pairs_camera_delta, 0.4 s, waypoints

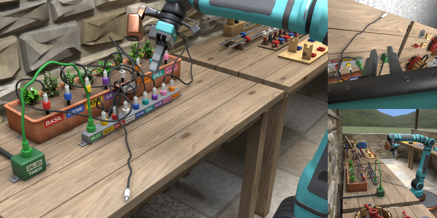R -27 -115 1150, -33 95 -2, -11 -6 -99, 22. Camera 1527, 1 -89 -46

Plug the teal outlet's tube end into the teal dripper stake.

position x=-23 y=+72 z=-28 rotation rx=+3.0 ry=-28.8 rz=-3.5
